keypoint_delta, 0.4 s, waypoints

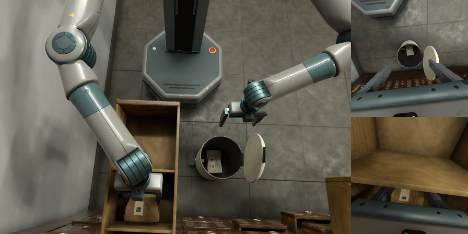R -104 812 -41, -2 95 -33, 100 0 -5, 86. L 264 956 253, 0 99 -11, 100 0 2, 128. Camera 1671, 0 96 28, 100 0 0

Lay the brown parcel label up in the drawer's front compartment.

R499424501506501499497501500 L500500500500500500500500500
